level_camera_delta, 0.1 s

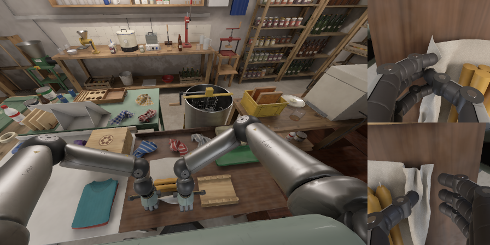R 9 770 148, 1 100 -6, 12 -6 -99, 26, tips 0 -23 144, 23 21 147, 0 21 146, -23 21 147. L -161 768 141, 1 100 -8, -11 8 99, 0, tips 0 2 142, 23 2 143, 0 -13 148, -23 2 142. Base. Camera 816, 0 73 69, 100 0 0

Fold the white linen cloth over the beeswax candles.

R500502500500500500501t500500500i500500500m500500500r500500500 Lt500489494i500500500m500516494r500500500 B500500500
